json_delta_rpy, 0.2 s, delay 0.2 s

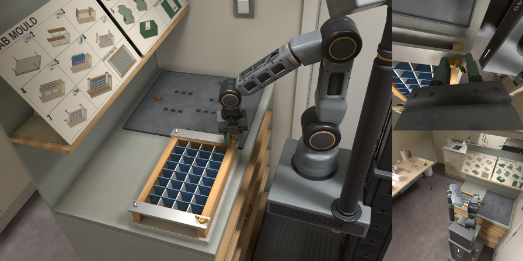R 328 72 98, 0 0 -100, -92 -40 0, 34. Base. Camera 18 934 968, 34 -66 -67, -92 -37 -10

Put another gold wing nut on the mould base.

{"arm": {"position": {"x": 3.6, "y": -15.3, "z": 19.4}, "rotation": {"roll": 0.0, "pitch": 0.0, "yaw": 3.5}, "grip": 0.41}}
